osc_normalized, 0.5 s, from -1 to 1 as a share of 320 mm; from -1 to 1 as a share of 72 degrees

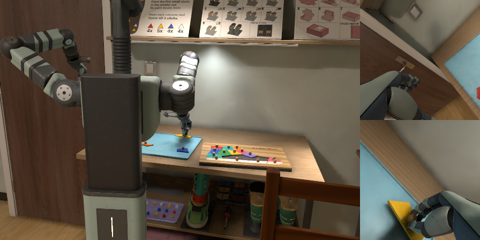R 596 -206 824, -1 -1 -100, 95 -31 -1, 6, tips 12 29 105, 20 49 106, 6 46 105, -9 34 53. L 441 300 1116, 0 0 -100, -100 0 0, 81, tips 13 10 103, 18 -89 104, 3 -89 105, -11 -90 102. Base. Camera -1097 -281 1364, 96 6 -26, 6 -100 2

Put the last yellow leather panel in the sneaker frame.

[-0.009, -0.012, 0.058, 0.000, 0.000, 0.003, 1.00, 0.000, 0.000, 0.000, 0.000, 0.000, 0.000, 0.000, 0.000, 0.000, 0.000, 0.000, 0.000, 0.000, 0.000, 0.000, 0.000, 0.000, 0.000, -1.00, 0.000, 0.000, 0.000, 0.000, 0.000, 0.000, 0.000, 0.000, 0.000, 0.000, 0.000, 0.000, 0.000, 0.000, 0.000]
